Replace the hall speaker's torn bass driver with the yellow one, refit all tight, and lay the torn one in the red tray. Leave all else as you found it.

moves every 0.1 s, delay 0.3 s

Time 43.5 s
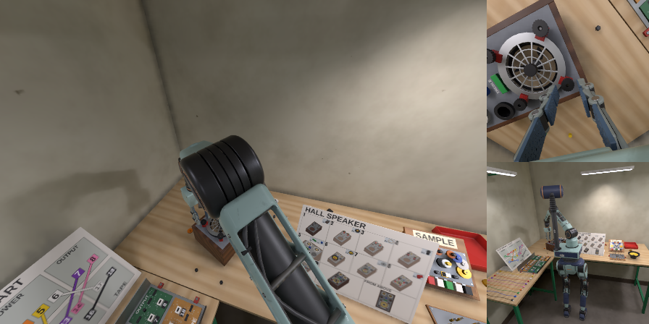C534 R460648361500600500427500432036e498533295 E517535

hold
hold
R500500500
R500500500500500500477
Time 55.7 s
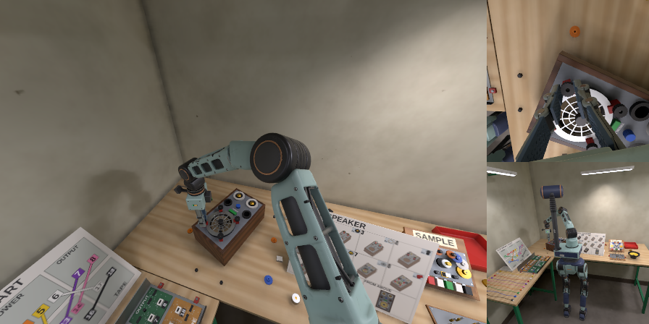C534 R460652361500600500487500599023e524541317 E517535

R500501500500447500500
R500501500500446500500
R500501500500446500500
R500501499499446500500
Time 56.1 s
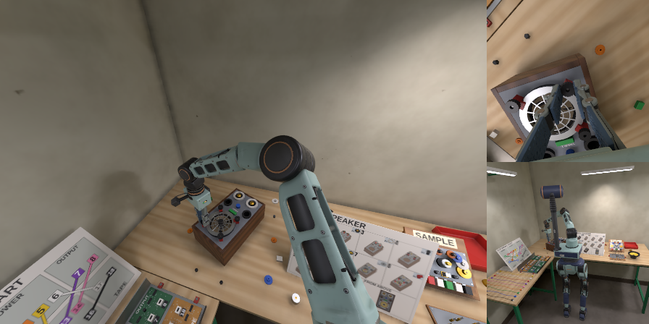C534 R460651361500600500419500558023e529545321 E517535

R500501499499446500500
R500501499499446500500e510514509
R500501499500446500500
R500501499500458500500
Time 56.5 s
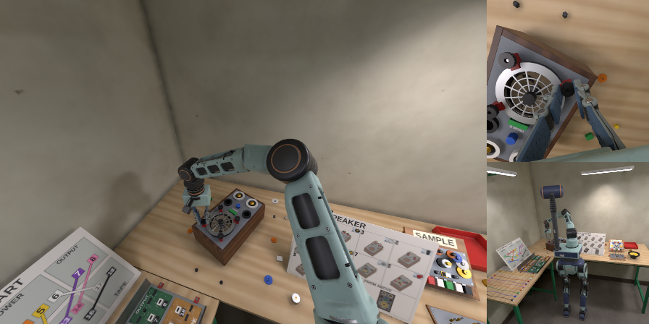C534 R460651361500600500400500492023e533549324 E517535

R500501499500479500500
hold
hold
R500501500500500500510
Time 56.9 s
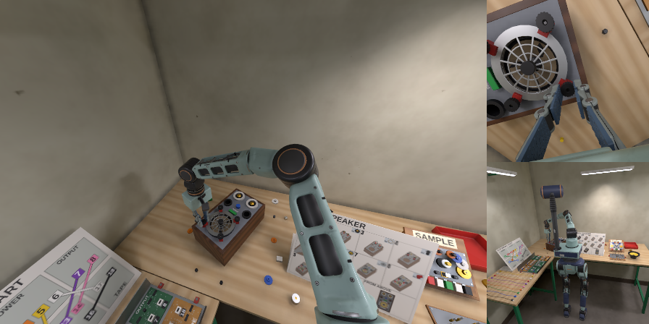C534 R459652361500600500440500420023e536554327 E517535

hold
hold
hold
R500500499500504500500
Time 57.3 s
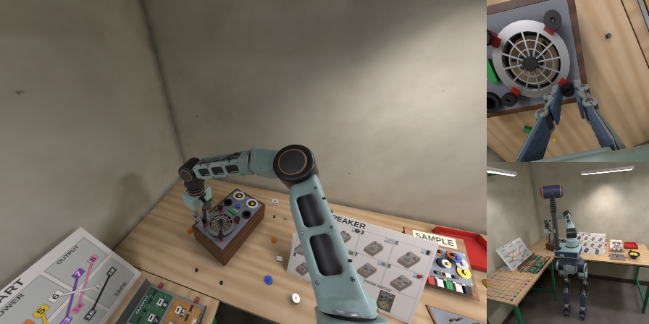C534 R459652361499600500444500417023e536554327 E517535

R500500500500523500500
R500500500500543500500
R500499500500552500500e493491494
R500500500500554500500
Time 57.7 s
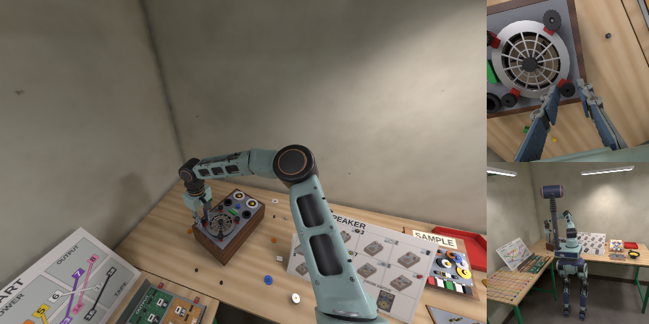C534 R459652361499600500443500418033e536554327 E517535

R500500501500554500500
R500499500500554500500
R500499500500554500500
R500500500500554500500
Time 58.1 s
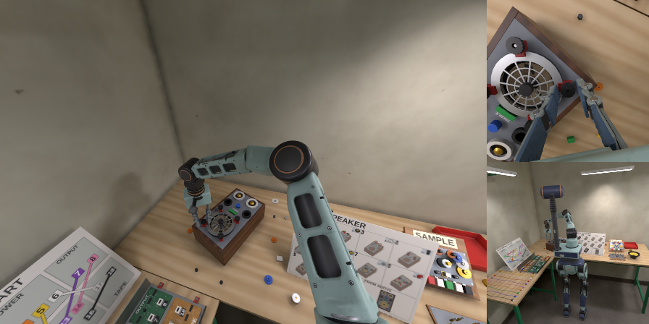C534 R460652361500600500403500476033e533550325 E517535

R500500500500554500500
R500500500500554500500e492492494
R500500500500554500500
R500500501500554500500
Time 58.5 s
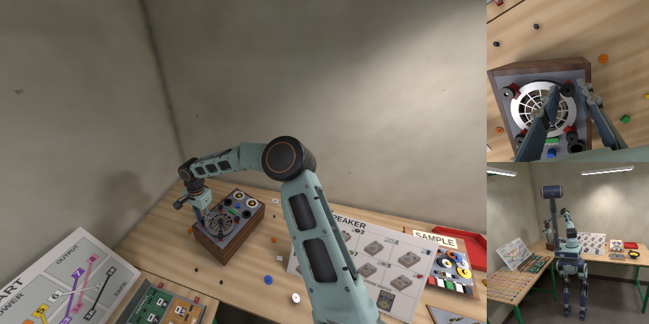C534 R460651361500600500411500545033e529545321 E517535

R500499500500554500500
R500499500500554500500
R500500500500554500500
R500500500500554500500
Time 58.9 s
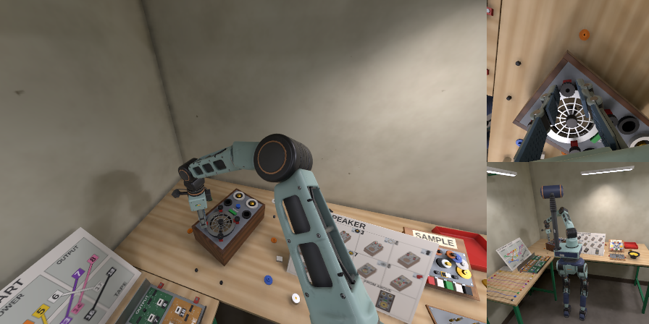C534 R460652361500600500482500598033e524542318 E517535

R500500500500554500500
R500500500500554500500
R499499500500554501500
R500499500500554500500
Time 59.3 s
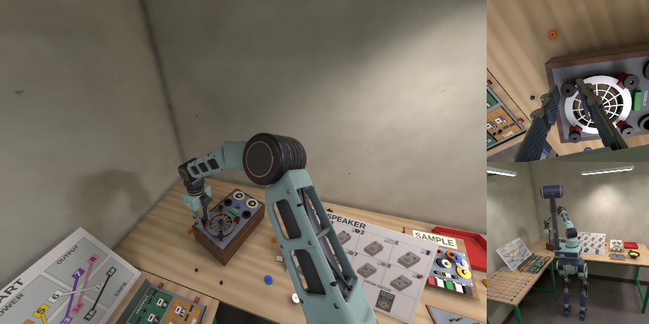C534 R460652361500600500559500581033e519538313 E517535

R501500500500553500500
R500500500500553500500
R500500500500554500500
R500500500500553500500
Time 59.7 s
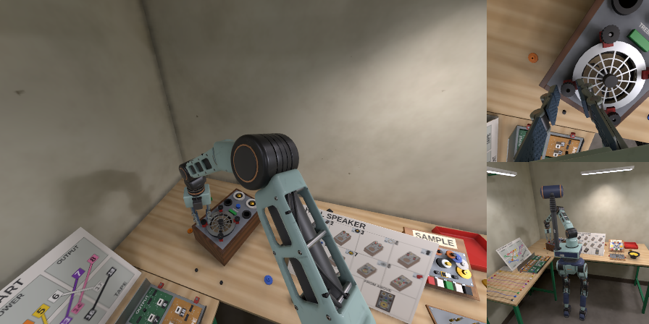C534 R460652361500600500599500512033e513536309 E517535

R500500500500554500500
R500500500500553500500e490500492
R500500500500553500500
R500500500500554500500
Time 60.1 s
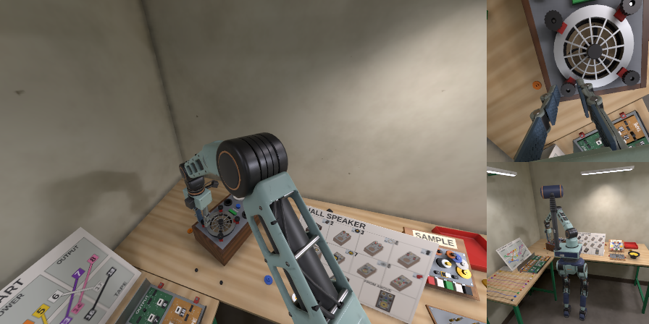C534 R460652361500600500583500445033e508535305 E517535

R499500499500554500500
R500500499500553500500
R500500500500553500500
R500500500500550500500
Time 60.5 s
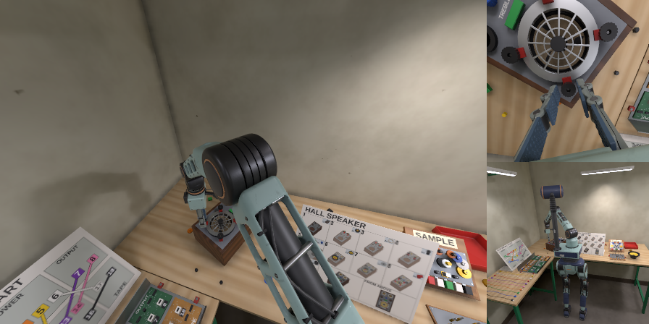C534 R460651361500600500507500400033e503534301 E517535

R500500500500531500500
hold
hold
hold
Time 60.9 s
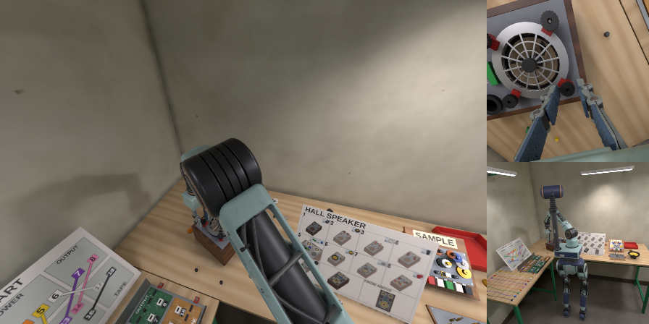C534 R460651361500600500434500425033e497535297 E517535

R500500500500500500480
R500500500
hold
hold
